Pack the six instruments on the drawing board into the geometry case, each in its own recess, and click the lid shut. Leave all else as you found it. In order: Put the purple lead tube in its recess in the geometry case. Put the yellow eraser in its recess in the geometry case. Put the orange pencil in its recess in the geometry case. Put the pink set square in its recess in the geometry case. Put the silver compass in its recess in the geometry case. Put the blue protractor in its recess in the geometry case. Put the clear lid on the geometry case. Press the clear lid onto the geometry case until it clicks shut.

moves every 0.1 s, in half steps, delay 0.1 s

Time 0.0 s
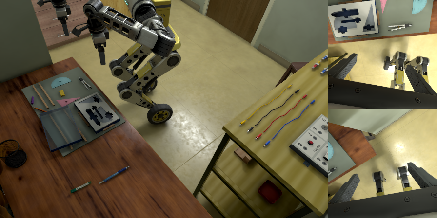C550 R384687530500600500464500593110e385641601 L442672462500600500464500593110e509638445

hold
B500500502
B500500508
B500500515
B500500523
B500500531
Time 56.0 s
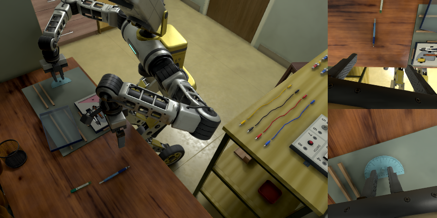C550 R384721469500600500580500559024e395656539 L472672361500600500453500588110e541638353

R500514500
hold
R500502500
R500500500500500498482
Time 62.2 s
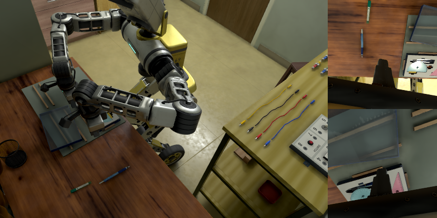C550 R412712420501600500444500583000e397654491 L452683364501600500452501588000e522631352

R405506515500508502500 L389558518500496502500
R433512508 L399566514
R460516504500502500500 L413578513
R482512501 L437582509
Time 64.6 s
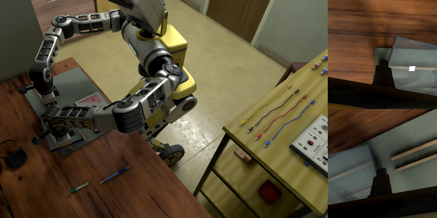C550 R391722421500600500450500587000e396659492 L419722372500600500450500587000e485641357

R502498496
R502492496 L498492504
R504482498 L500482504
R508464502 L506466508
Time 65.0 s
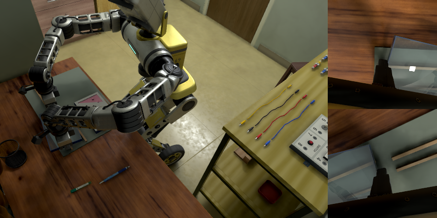C550 R391721421499600501451499587000e396659492 L419721372500600500450501587000e485641357

R516456507498498498500 L513456515500498500500e514472501
R531466520498494498500 L536466532500494500500e524470497
R548484535500492498500 L557482549502492498500e539476490
R558494539500490498500 L571494556502492498500e541494484
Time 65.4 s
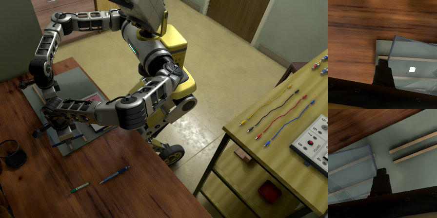C550 R394715424500600501449500586000e395655495 L423714375501600499448501586000e488636357

R560498541498490496500 L571496558502490498500e541506482
R560500541498490496500e492492536 L571498558502490498500e537504486
R562500541500490496500 L571498558502490498500e531496492
R562498541500490496500 L571498558502490498500e526490495
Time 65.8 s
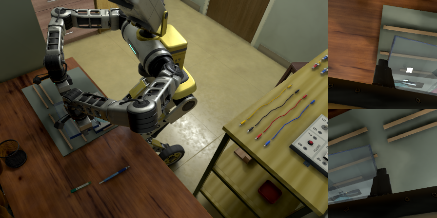C550 R405714433501600501443500582000e393654503 L438714386502600500443502582000e496636353

R560502541498490496500 L569498558502492498500
R552504535498492498500 L561502551502492498500
R542508528500494498500 L550508543502494498500
R529514518500496498500 L531514528502496500500
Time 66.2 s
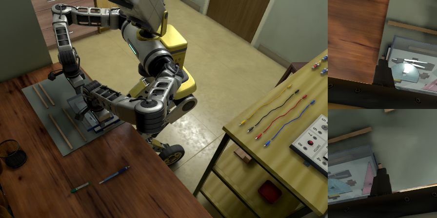C550 R417715442503600501438501578000e392654509 L452714398504600500438502578000e501634353

R516516507 L511514513
R506510500498498498500 L502510506
hold
L500500502500500500500
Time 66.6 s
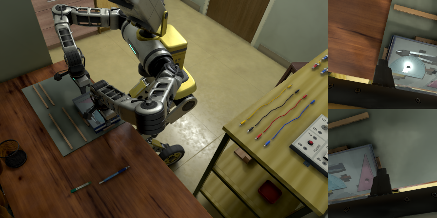C550 R420718444503600501436501577000e392655510 L457717401504600500436502577000e501635352

hold
hold
R504502496 L498502502
R504504496 L500504502
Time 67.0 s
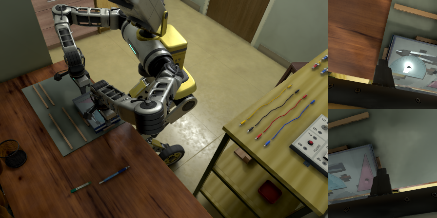C550 R421718444503600501436501577000e392655510 L457717401504600500436503577000e501635352

R504506496 L500506502
R504506496 L498506502
R504504496 L498504500
R504500494 L500502500
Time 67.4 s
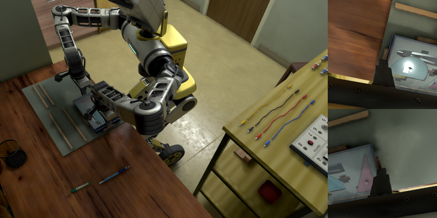C550 R421719444503600501436501577000e392656510 L457718401505600500436503577000e500636352

R504500494500500500500 L500504500504500502500
R504500496502500502500 L500506502504500504500
R504498498 L500506504
R506498500 L502502506
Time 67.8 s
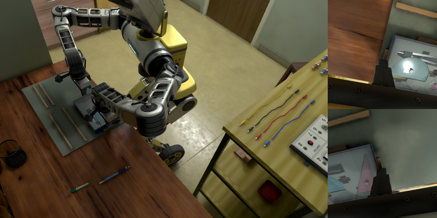C550 R421719444502600503436499577000e392656509 L457719401503600501436501577000e502637352

R504500500496500502500 L500502506500500504500
R504502498496500504500 L498502504498500506500
R502504498496500504500 L498504502e500512496
R502504496 L498504502e500520494
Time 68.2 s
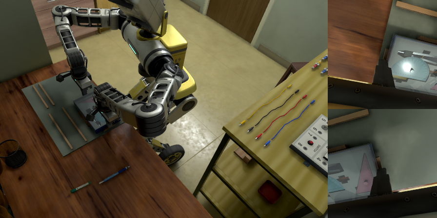C550 R421720444500600501436499577000e392656509 L458720401501600500436501577000e502637352

L496502502
hold
hold
hold
R498498500 L502498498
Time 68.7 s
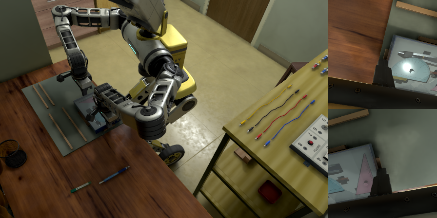C550 R421720444499600501436499577000e392656509 L458720401501600499436501577000e502639351

R496496504498500498500 L504498494
R496490506 L504490494
R498482504 L502482498
R502478500 L500478502
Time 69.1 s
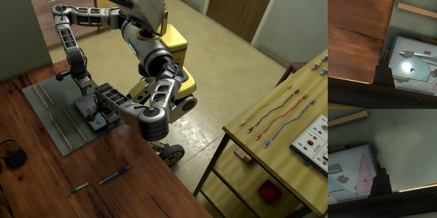C550 R421718445500600500436500577000e392655511 L458718400501600500436500577000e504639350

R504480494 L496480506
R513488483 L485488517
R522496473 L477496525
R521504475 L481504525
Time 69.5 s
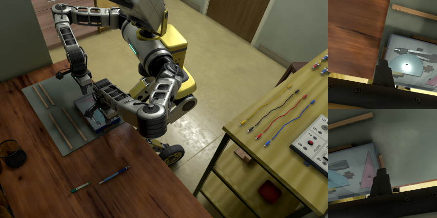C550 R423715443500600500436500577000e392654509 L456715403500600500436500577000e503638351

R515510483 L487510517
R506516492 L491514510
R502516498 L498516502
R500514500 L500514500
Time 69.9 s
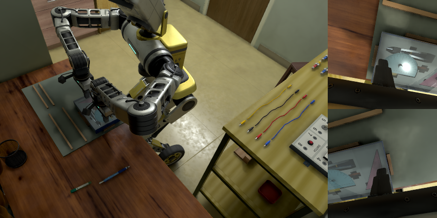C550 R425717439500600500436500577000e393655504 L453717406501600500436501577000e496637353

R500518500 L500516500
hold
R500514500
R500504500 L500504498
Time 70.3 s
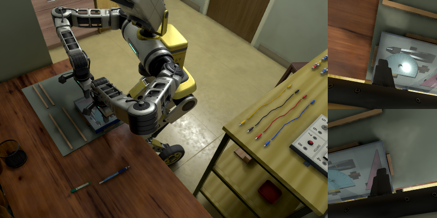C550 R425718440500600500436500577000e393655504 L454718406500600500436500577000e496638353

R498494500 L502494498e506490502
R492488508 L507488490
R485486517 L515486483
R481494525 L521494475
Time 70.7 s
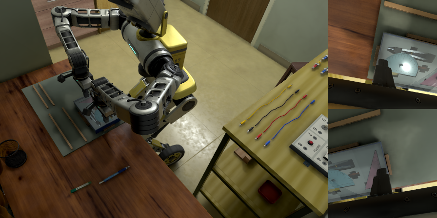C550 R424716441500600500436500577000e393655505 L454716404500600500436500577000e497637353

R480502527 L522502473
R485516519 L515516483
R494528508 L506528492
R500524498 L500524500
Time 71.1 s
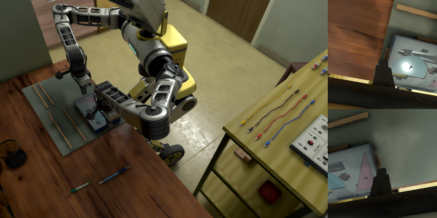C550 R421718445500600500436500577000e392655511 L458718400500600500436500577000e505639350

R504510494 L496510504
R504504494 L494502506
R504502494 L494500506
R504498496
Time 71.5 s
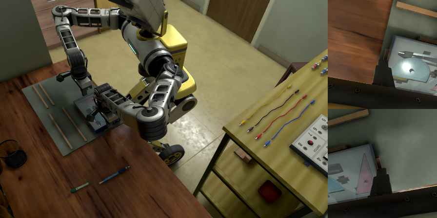C550 R421720444500600500436500577000e392657510 L457720401501600500436500577000e503640350

L498498504
R502494496 L498494504
R502492496 L498492504
hold
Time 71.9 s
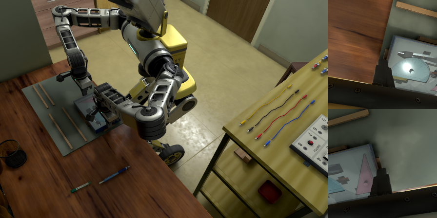C550 R421720444500600501436499577000e392657509 L457720401501600499436501577000e502640351

hold
R504496496
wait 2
R504500496 L496500504
R504502496 L496502504
R504502496 L496502504
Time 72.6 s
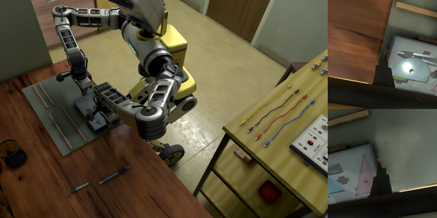C550 R421720444500600501436499577000e392656509 L457720401501600499436501577000e502639351

R502500496 L498502504
R500500500 L502500498
R496498506 L504500494
R494492508 L506492494
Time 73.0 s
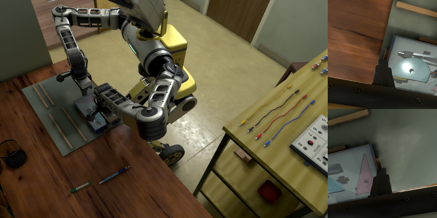C550 R421720445500600500436500577000e392657510 L458720400501600500436500577000e503640350

R496480506 L504480496
R496462504e499476510 L504462494
R496444506e501464510 L504446492
R496428506 L504428494
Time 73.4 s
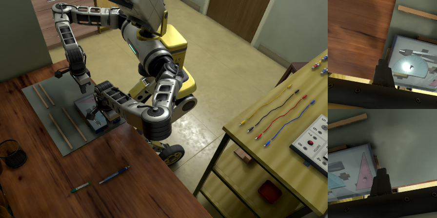C550 R420714446500600500436500577000e392654512 L459714399500600500436500577000e506639350

R496418506500500500540 L504418494500500500540
R496422506500500500540 L504422494500500500540e530470508
R496436504500500500540 L504436496500500500540
R496456502500500500540 L502456498500500500540
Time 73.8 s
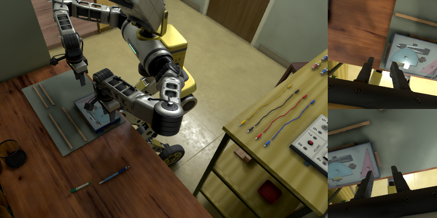C550 R419698447500600500436500577051e393646514 L460698398500600500436500577048e513633351

R498474502500500500540 L500474498500500500540
R500488502502500500530 L500488500500500500533
hold
hold
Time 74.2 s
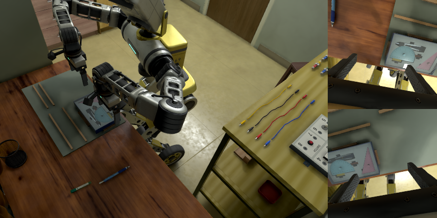C550 R419693447500600500436500577110e393643514 L460693398500600500436500577110e515631352

hold
hold
hold
hold
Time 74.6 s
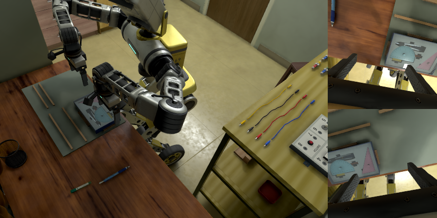C550 R419693447500600500436500577110e393643514 L460693398500600500436500577110e515631352

hold
hold
hold
hold
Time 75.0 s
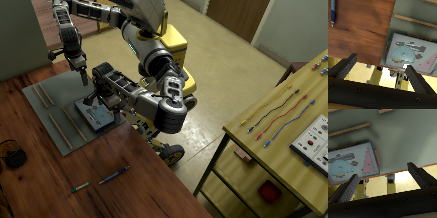C550 R419693447500600500436500577110e393643514 L460693398500600500436500577110e515631352

done
